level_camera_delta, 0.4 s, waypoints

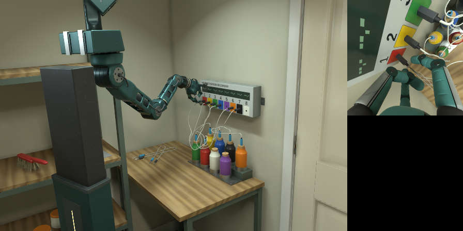R 146 368 1765, 43 81 41, -72 58 -38, 34, tips 0 29 106, 20 12 151, -20 11 151. Base. Camera 755, -1 25 97, 100 5 0

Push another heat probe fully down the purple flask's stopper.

R500499501500501499495t500500501i497498502m502499501 B500500500
